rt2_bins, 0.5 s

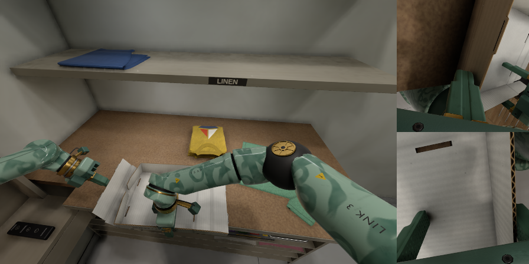R 354 119 13, 3 0 -100, -100 -8 -3, 88. L 420 359 79, 6 -65 -76, 6 -76 65, 0. Base. Head 6 40. Camera 150 8 583, 76 7 -64, 10 -100 0

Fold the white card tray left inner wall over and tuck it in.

0 128 128 128 128 128 128 53 129 122 129 129 128 118 209 128 128 128 128 128
